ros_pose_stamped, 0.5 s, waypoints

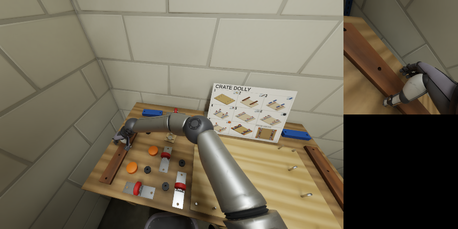R 478 242 34, 0 0 -100, 28 96 0, 74, tips 13 -4 104, 18 83 105, 3 83 105, -10 83 102. Base. Head -4 46. Camera 132 -5 610, 70 -4 -72, -6 -100 0
pose: {position: {x: 0.4782, y: 0.2417, z: 0.0343}, orientation: {x: -0.141, y: -0.990, z: -0.002, w: 0.001}}
gripper: {position: 0.0737}
thumb: {thumb_x: 0.0129, thumb_y: -0.0035, thumb_z: 0.1044}
index: {index_x: 0.0177, index_y: 0.0825, index_z: 0.1054}
middle: {middle_x: 0.0034, middle_y: 0.0829, middle_z: 0.1052}
ring: {ring_x: -0.0104, ring_y: 0.0829, ring_z: 0.1022}
base: {forward: 0.0000, left: 0.0000, turn_left: 0.000}
head: {pan: -0.062, tilt: 0.796}

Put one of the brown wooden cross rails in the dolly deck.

pose: {position: {x: 0.4784, y: 0.2416, z: 0.0083}, orientation: {x: -0.141, y: -0.990, z: -0.002, w: 0.001}}
gripper: {position: 0.0736}
thumb: {thumb_x: 0.0128, thumb_y: -0.0038, thumb_z: 0.1044}
index: {index_x: 0.0177, index_y: 0.0826, index_z: 0.1053}
middle: {middle_x: 0.0034, middle_y: 0.0827, middle_z: 0.1052}
ring: {ring_x: -0.0105, ring_y: 0.0827, ring_z: 0.1023}
base: {forward: -0.0001, left: 0.0000, turn_left: 0.000}
